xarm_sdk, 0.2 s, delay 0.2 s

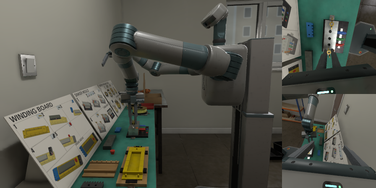R 702 -117 1193, 2 82 -57, 100 4 8, 128. L 520 90 864, 0 0 -100, -93 -37 0, 17. Camera 269 1053 1181, 20 -97 -16, -98 -20 -3
right.set_servo_cartesian([701.6, -117.3, 1192.6, 172.2, -54.5, 98.5])
right.set_gripper_position(850)
left.set_servo_cartesian([519.9, 89.5, 864.0, 179.9, -0.2, -68.3])
left.set_gripper_position(113)

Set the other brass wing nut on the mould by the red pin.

right.set_servo_cartesian([701.3, -117.2, 1192.8, 172.0, -54.5, 98.6])
left.set_servo_cartesian([519.7, 90.4, 858.3, 179.9, -0.1, -68.3])
left.set_gripper_position(58)
